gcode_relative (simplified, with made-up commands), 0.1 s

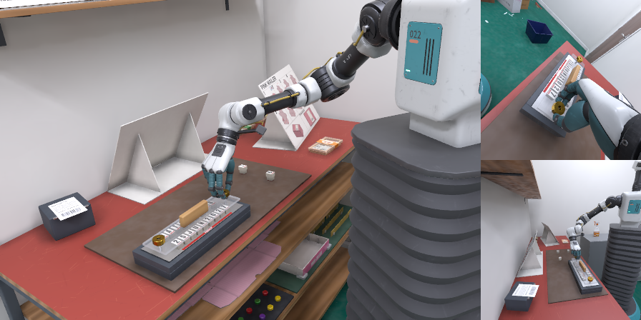R 378 -387 90, -1 -1 -100, 77 63 -1, 22, tips 14 30 124, 23 67 125, 6 67 124, -10 40 60, -21 40 55. Base. Camera 641 618 637, -28 -87 -40, -94 33 -7

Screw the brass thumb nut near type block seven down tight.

G91 G1 X0.0 Y0.0 Z0.0 A0.0 B-0.1 C-8.0 S7.4
